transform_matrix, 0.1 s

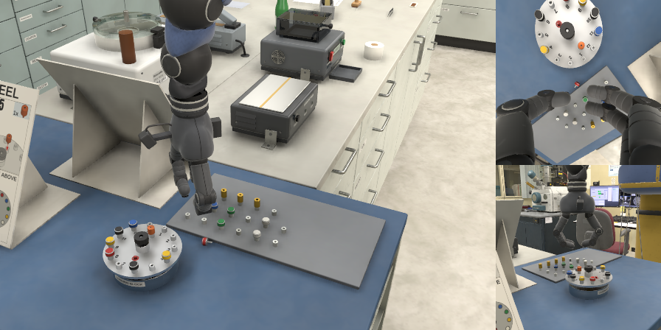R 811 3 109, 0 0 -100, 63 -78 0, 24, tips 0 -24 159, 15 22 161, -15 22 161. Base. Camera 490 667 659, 27 -79 -55, -95 -32 0
matrix: 0.778 0.629 -0.001 0.811 0.629 -0.778 0.002 0.003 0.000 -0.002 -1.000 0.109; gripper: 0.024; thumb: 0.000 -0.024 0.159; index: 0.015 0.022 0.161; middle: -0.015 0.022 0.161
base: 0.000 0.000 0.000

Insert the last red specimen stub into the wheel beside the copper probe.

matrix: 0.778 0.629 -0.001 0.811 0.629 -0.778 0.001 0.003 0.000 -0.002 -1.000 0.090; gripper: 0.023; index: 0.015 0.022 0.160; middle: -0.015 0.022 0.160
